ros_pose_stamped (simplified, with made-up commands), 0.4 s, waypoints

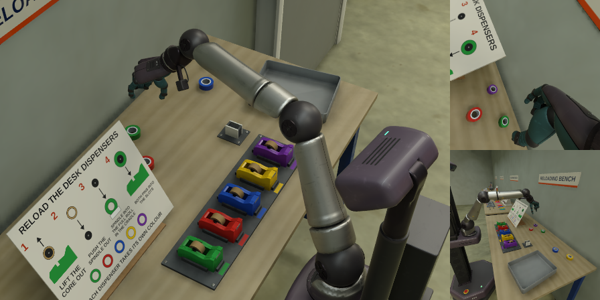R 713 -157 243, 22 -15 -97, 83 55 10, 42, tips 15 7 124, 15 86 126, 6 44 74, -10 40 66, -21 39 60. Base. Camera -155 934 1440, 35 -61 -72, -87 -50 0
pose: {position: {x: 0.7131, y: -0.1567, z: 0.2435}, orientation: {x: 0.474, y: 0.871, z: -0.013, w: 0.130}}
gripper: {position: 0.0424}
thumb: {thumb_x: 0.0147, thumb_y: 0.0072, thumb_z: 0.1244}
index: {index_x: 0.0154, index_y: 0.0856, index_z: 0.1257}
middle: {middle_x: 0.0060, middle_y: 0.0436, middle_z: 0.0741}
ring: {ring_x: -0.0099, ring_y: 0.0404, ring_z: 0.0661}
little: {little_x: -0.0210, little_y: 0.0390, little_z: 0.0597}
base: {forward: 0.0000, left: 0.0000, turn_left: 0.000}

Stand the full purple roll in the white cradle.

pose: {position: {x: 0.7899, y: -0.0896, z: 0.2335}, orientation: {x: 0.346, y: 0.917, z: -0.016, w: 0.196}}
gripper: {position: 0.0420}
thumb: {thumb_x: 0.0154, thumb_y: 0.0075, thumb_z: 0.1249}
index: {index_x: 0.0155, index_y: 0.0858, index_z: 0.1257}
middle: {middle_x: 0.0063, middle_y: 0.0436, middle_z: 0.0750}
ring: {ring_x: -0.0099, ring_y: 0.0405, ring_z: 0.0666}
little: {little_x: -0.0215, little_y: 0.0385, little_z: 0.0592}
base: {forward: -0.0002, left: -0.0003, turn_left: 0.000}
